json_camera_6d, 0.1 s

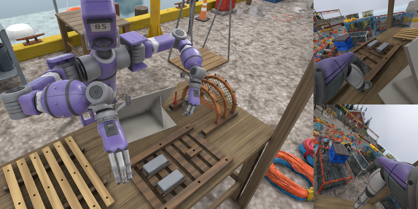R -103 181 680, 6 90 42, 38 37 -85, 96, tips 15 -12 123, 21 106 124, 4 106 125, -13 107 122. L 154 37 1259, -40 74 55, -20 -65 73, 26, tips 15 -26 125, 24 -67 126, 7 -68 125, -10 -40 66. Base. Camera 962, 2 -77 -64
{"right": {"position": [-0.103, 0.181, 0.680], "rotation": [0.922, -0.212, 0.323, 0.382, 0.369, -0.847], "gripper": 0.096, "thumb": [0.015, -0.012, 0.123], "index": [0.021, 0.106, 0.124], "middle": [0.004, 0.106, 0.125], "ring": [-0.013, 0.107, 0.122]}, "left": {"position": [0.154, 0.037, 1.259], "rotation": [-0.896, -0.181, -0.405, -0.199, -0.652, 0.732], "gripper": 0.026, "thumb": [0.015, -0.026, 0.125], "index": [0.024, -0.067, 0.126], "middle": [0.007, -0.068, 0.125], "ring": [-0.010, -0.040, 0.066]}, "base": [0.000, 0.000, 0.000]}

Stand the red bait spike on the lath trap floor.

{"right": {"position": [-0.103, 0.181, 0.680], "rotation": [0.922, -0.211, 0.323, 0.381, 0.369, -0.848], "gripper": 0.096, "thumb": [0.015, -0.012, 0.123], "index": [0.021, 0.106, 0.124], "middle": [0.004, 0.106, 0.125], "ring": [-0.013, 0.107, 0.122]}, "left": {"position": [0.150, -0.010, 1.295], "rotation": [-0.943, -0.144, -0.299, -0.140, -0.643, 0.753], "gripper": 0.026, "thumb": [0.015, -0.026, 0.125], "index": [0.024, -0.067, 0.125], "middle": [0.007, -0.067, 0.125], "ring": [-0.010, -0.040, 0.066]}, "base": [0.000, 0.000, 0.000]}
